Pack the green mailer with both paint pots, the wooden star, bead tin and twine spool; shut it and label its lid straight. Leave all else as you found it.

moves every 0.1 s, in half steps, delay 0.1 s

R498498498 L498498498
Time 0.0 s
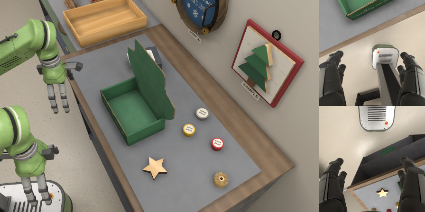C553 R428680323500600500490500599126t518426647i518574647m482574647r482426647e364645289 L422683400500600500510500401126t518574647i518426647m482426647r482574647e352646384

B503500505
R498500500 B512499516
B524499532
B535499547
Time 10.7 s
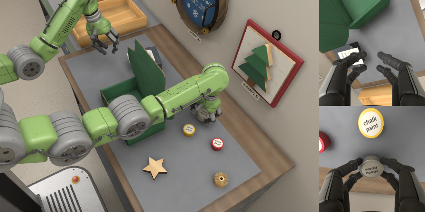C553 R552711399503599515426491567038t519472647i518526646m482526646r482472647e483652348 L457683465527596502405527514023t518520647i518480647m482480647r482520647e393663419

R479442394505500507500t500514496i500480494m500479494r500523493 L552488526521552493500
R465448395505500505500 L548492526522552495500
R451452399506502503500 L546494527520552496500
R431458412508506499500 L543492523518554498500
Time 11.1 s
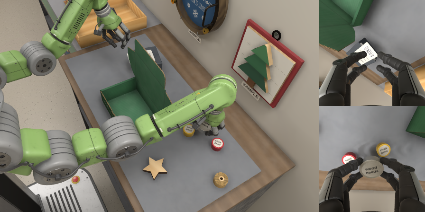C553 R547699377499598520427486567037t519473646i518526646m482526646r482472647e476658334 L468681471532595505418525552023t518520647i518480647m482480647r482520647e402664426

R411462428507508493500 L541490521516554502500
R393470451507510489500 L536488518515556504500
R386476472506512487500 L532486514511556505500
R381484496505514487500 L530482512509556505500
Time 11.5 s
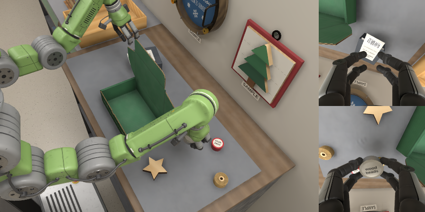C553 R528692364508596526431487571037t519473646i518526646m482526646r482472647e454667324 L477679476531595501446517582023t518520647i518480647m482480647r482520647e410660433

R381490518503514488500 L525480509507554505500
R390496542499514492500 L521480504505554505500
R401500564496516497500 L518478498503556506500
R422508586492516501500 L513476492500556504500
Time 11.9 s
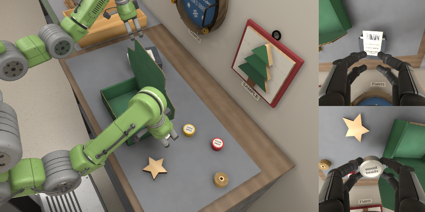C553 R505690369520595526438492578037t519473646i518526646m482526646r482472647e435674322 L483675477526596493483512598023t518520647i518480647m482480647r482520647e417651438

R442518600489514505500 L508476485500556502500
R464534603487512508500 L504478479500556500500
R478552599485510510500 L499478472500556498500
R488572582487508510500 L492478465500556496500
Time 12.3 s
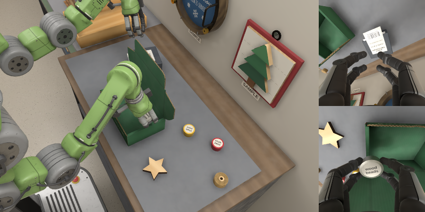C553 R494696390519597515447498585037t519473646i518526646m482526646r482472647e438674332 L484671474519597483524512596023t518520647i518480647m482480647r482520647e419641438

R495584561491506509500 L487478459501556494500
R498580534 L482480452501554492500e479454472
R500568516500502502500 L479482446503554490500
R500554504 L477486440503554488500
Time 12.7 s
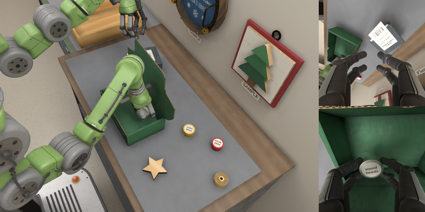C553 R493714402514599507450501587037t519473646i518526646m482526646r482472647e440678338 L481666463516596476565508576023t518520647i518480647m482480647r482520647e414632432

R500540500 L477494440503552488500
R500520498 L482504448503542490500
L489514459501528492500
R500500498t498509497i501486496m501487496r501515495 L495512476500514496500
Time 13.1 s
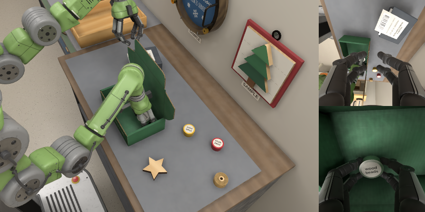C553 R493719402514599508450500587037t520473646i518526646m482525646r482473647e440681338 L478666453516595474584501554024t518520647i518480647m482480647r482520647e409635426

Ri501486496m501487496r501515495 L497504492500506500500
Ri501486496m501487496r501515495
Ri501486496m501486496r501515496
Rt500507498i501489497m501489497r501511497
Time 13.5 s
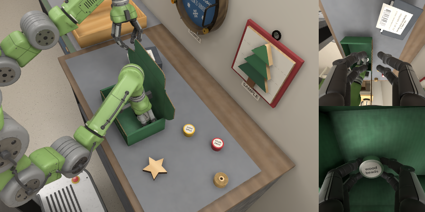C553 R493719402514599508450500587038t519472646i518526646m482526646r482473646e440681338 L477668452515595473587500550024t518520647i518480647m482480647r482520647e409635426

Rt500503499i500496499m500496499r500504499
R498496498t500499500i500501500m500501500r500499500
Rt500499500i500501500m500501500r500499500
R498492498t500498500i500502500m500502500r500498500
R498472496t500498500i500502500m500502500r500498500
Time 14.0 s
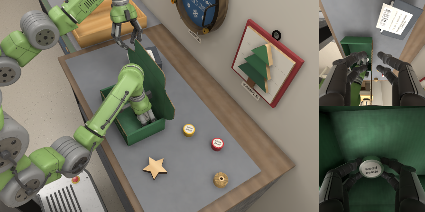C553 R493719402514599508450500587043t519470646i518529646m482528647r482470646e440681338 L477668452515595473586500550024t518520647i518480647m482480647r482520647e409635426

R497446494500500498500t500494500i500507500m500507500r500495500
R488420483503500492500t499489500i500512500m500512500r500490500
R478406466506498485500t499491500i500510500
R474414437508498481500t500496500i500506500 L498498496
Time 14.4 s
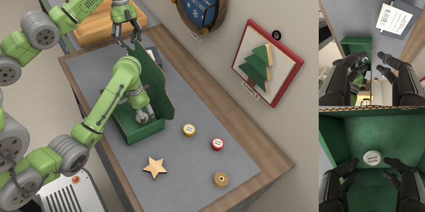C553 R491704398520597511450501587062t518460646i518538647m482538647r482462647e438677335 L478668452515595473586500550024t518520647i518480647m482480647r482520647e409635426

R479436410509500477500
R501462393508500483500
R531484389505502491500
R558496396502502500500
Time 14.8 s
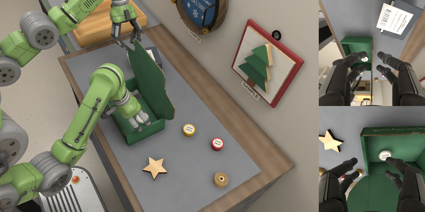C553 R491694378531593517450501587064t519460646i518540647m482540647r482460646e429679321 L477667451515595473586500550024t518520647i518480647m482480647r482520647e409635426

R577504408499504508500
R591508422497504512500
R601510433495502513500
R609512450494502513500
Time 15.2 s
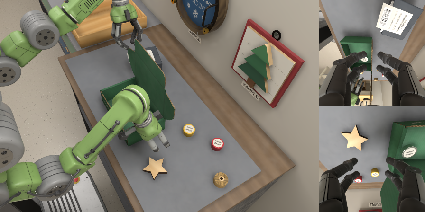C553 R510696362524596516451498587064t519460646i518540647m482540647r482460646e437676321 L478668452515595473586500550024t518520647i518480647m482480647r482520647e409635426

R613514468494502513500
R616516490493500511500
R618518508493500509500
R614520524493500507500
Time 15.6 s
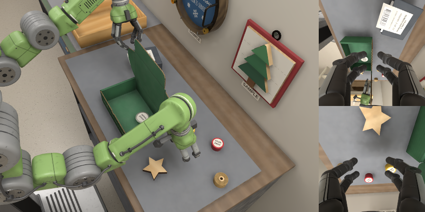C553 R534700359514598511452497588064t519460646i518540647m482540647r482460646e459670327 L478668452515595474586500550024t518520647i518480647m482480647r482520647e409635426

R611522537493498505500
R604524546494496503500
R595526549496496502500
R574524543496498500500
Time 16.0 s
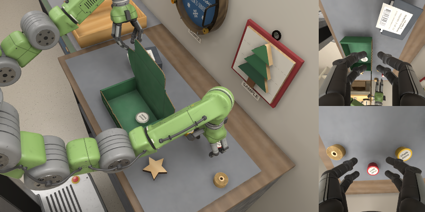C553 R556705367508599506450499587064t519460646i518540647m482540647r482460646e480659336 L478668452515595474586500550024t518520647i518480647m482480647r482520647e409635426

R551520534
R524512519
R507504507
hold
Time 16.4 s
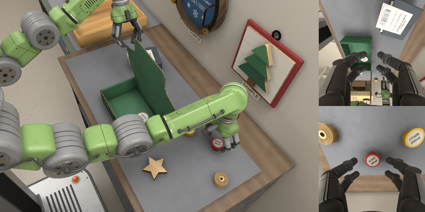C553 R564708372509599505450500586064t519460646i518540647m482540647r482460646e486654340 L478668452515595473586500550024t518520647i518480647m482480647r482520647e409635426

hold
hold
hold
hold
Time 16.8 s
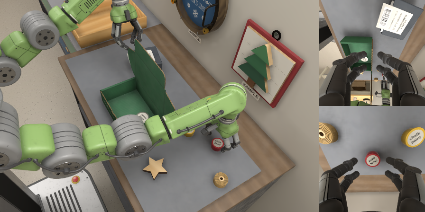C553 R564708372509599505450500587064t519460646i518540647m482540647r482460646e486654340 L478668452515595473586500550024t518520647i518480647m482480647r482520647e409635426

R498498502
hold
hold
hold
R496516498t500505500i500495500m500495500r500505500
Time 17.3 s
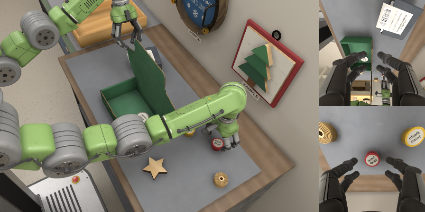C553 R564708372509599505450500587064t519460646i518540647m482540647r482460646e486654340 L478668452515595473586500550024t518520647i518480647m482480647r482520647e409635426

R496534498
R494542497t500505500i500495500m500495500r500505500
R496538497t500505500i500495500m500495500r500505500
R496534498t500505500i500495500m500495500r500505500
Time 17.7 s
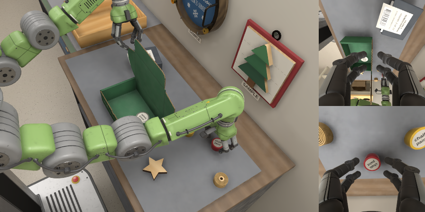C553 R563715372509599505450500586054t519465646i518535647m482536647r482465646e486657339 L478668452515595473586500550024t518520647i518480647m482480647r482520647e409635426

R496524498t500505500i500495500m500495500r500505500
R496516500t500505500i500495500m500495500r500505500
R498510498t500504500i500495500m500495500r500505500
Rt500504500i500495500m500495500r500505500
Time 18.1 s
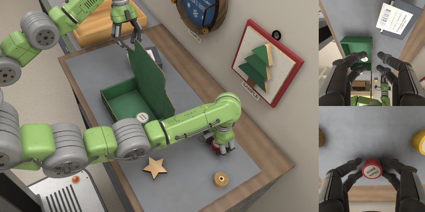C553 R563721372509599506450500586042t519472646i518530647m482530647r482471647e485658339 L478668452515595473586500550024t518520647i518480647m482480647r482520647e409635426

Rt500504500i500495500m500495500r500505500
R498502498t500504500i500495500m500495500r500505500
Rt500504500i500495500m500495500r500505500
Rt500504500i500494500m500495500r500505500
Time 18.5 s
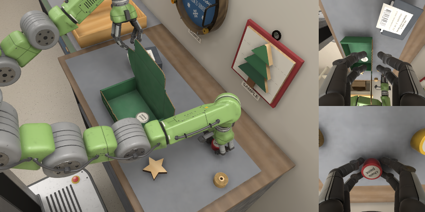C553 R563721373509599506450500587035t519477646i518528647m482523647r482477647e486658339 L477668452515595473586500550024t518520647i518480647m482480647r482520647e409635426

Rt500504500m500495500r500505500
R495500495t500499500i500494500m500499500r500500499
R482482486502498500500i500494499m500500499
R465466476506496499500i500494500r500499500
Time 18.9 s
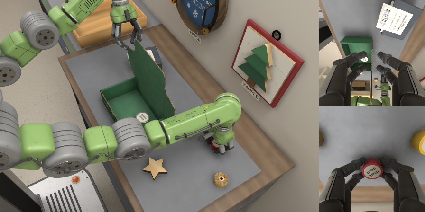C553 R563720372509599506450500586030t519478647i518524647m482523647r482478647e484660338 L478668452515595473586500550024t518520647i518480647m482480647r482520647e409635426

R435466464512496497500i500498499
R408478455515496494500t500506498i500493498m500491498r500507498
R392484455518496486500t500512497i500487495m500484495r500516495
R389482463519498477500t500515495i500481493m500479493r500521492
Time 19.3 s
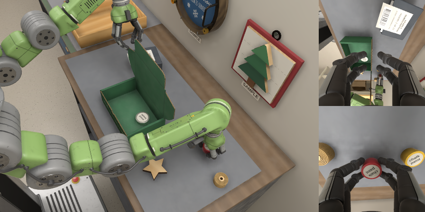C553 R548715364513598515447494585027t519478646i518521646m482521646r482478646e465674328 L478668451515595473586500550024t518520647i518480647m482480647r482520647e409635426

R385474480515500472500e361556454
R387462500511502471500e365540464
R390454521506502479500e392522475
R394452537501504488500
